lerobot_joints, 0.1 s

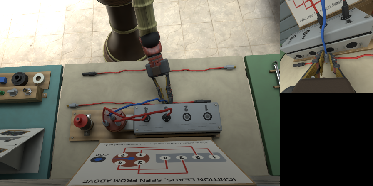R joints -1 40 75 37 3 -30 22, 822 9 44, 84 -1 -54, -22 -92 -33, 17. Torso joints 438. Camera 1055 -133 882, -34 4 -94, 31 95 -7
{"j1.pos": -1.1, "j2.pos": 40.0, "j3.pos": 75.3, "j4.pos": 37.4, "j5.pos": 2.5, "j6.pos": -30.1, "j7.pos": 22.0, "grip.pos": 13, "t1.pos": 438.4}

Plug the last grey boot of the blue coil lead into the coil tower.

{"j1.pos": -0.8, "j2.pos": 38.7, "j3.pos": 75.8, "j4.pos": 38.2, "j5.pos": 2.0, "j6.pos": -30.2, "j7.pos": 22.3, "grip.pos": 0, "t1.pos": 438.4}
